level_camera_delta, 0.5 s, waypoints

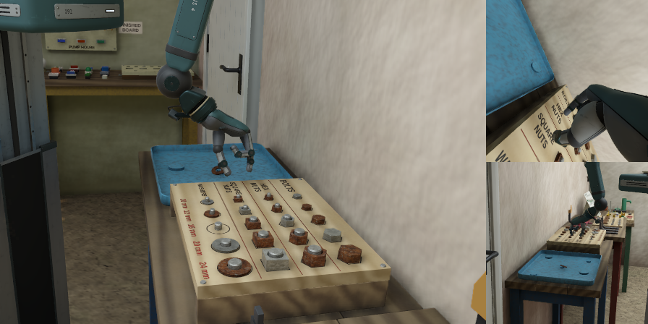R 5 365 1034, 21 93 -31, 91 -8 40, 21, tips 15 22 125, 15 74 126, 6 43 74. Base. Camera 486, 1 32 95, 100 -5 0

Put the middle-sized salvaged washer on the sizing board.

R485501620518486505485t501508498i501489498m500500500 B500500500
